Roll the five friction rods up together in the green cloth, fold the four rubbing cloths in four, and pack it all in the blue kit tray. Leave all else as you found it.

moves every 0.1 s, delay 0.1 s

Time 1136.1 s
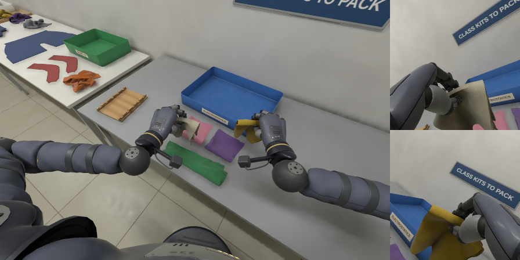C552 R552605338496570572507429570000t515541623i521557625m503556624r487551621l472553609e628583256 L489605341537568563484572432006t514463623i521442626m503441625r487447622l472446609e386583291 E510552

B500500582
B500500583
B500500584
B500500583
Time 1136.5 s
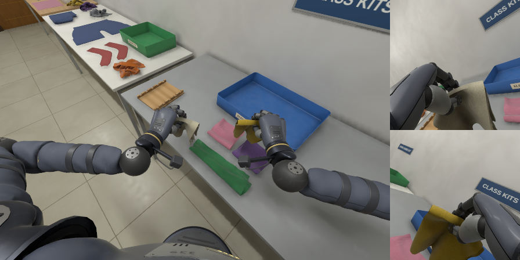C552 R552605338496570572507429570000t515541623i521557625m503556624r487551621l472553609e628583256 L489605341537568563485572432006t514463623i521442626m503441625r487447622l472446609e386583291 E510552

B500500582
B500500580
B500500578
B500500575
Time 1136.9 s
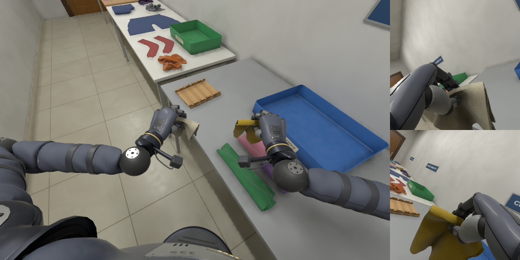C552 R552605338496570572507429570000t516541623i521557625m503556624r487551621l472553609e628583256 L489605341537568563485572432006t513463623i521443626m503441626r487447622l472446609e386583291 E510552

B500500571
B500500567
Lm501507497 B500500562
L501500500 B500500556
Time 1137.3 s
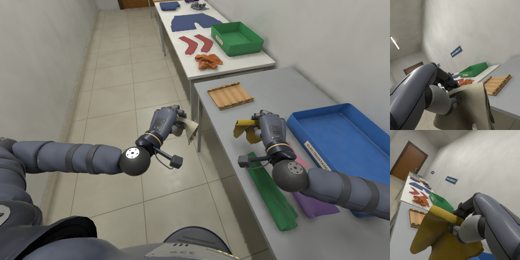C552 R552605338496570572507429570000t516541623i521557625m503556624r487551621l472553609e628583256 L489605341537568563485572432006t513463623i521443626m503440626r487447622l472446609e386583291 E510552

B500500549
B500500543
B500500537
R501500499 B500500530
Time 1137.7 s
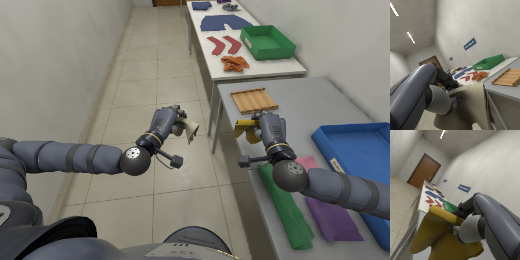C552 R552605338496570572507429570000t516541623i520557625m503556624r487551621l472553609e628583256 L489605341537568563485572432006t513463623i521443626m504440626r487447622l472446609e386583291 E510552

L501499500 B500500522
B500500514
B500500507
L501500500 B504500502
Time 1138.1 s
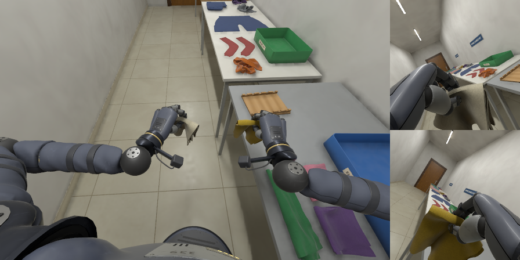C552 R552605337496570572507429570000t516541623i521557625m503556624r487551621l472553609e628582255 L489605341537568563485572432006t513463623i521443626m504440626r487447622l472446609e387583291 E510552

R501500499 B514500500
R501500501 B526500499
L501502504 B538500500
B548500500
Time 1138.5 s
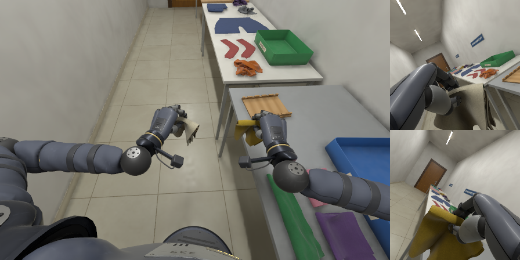C551 R552605338496569572507428569000t516541623i520557625m503556624r487551621l472553609e628582256 L489604341537568563485572432006t513463623i521443626m504440626r487447622l472446609e387583293 E510552

B556500500
B561500500
B563500500
B563500501
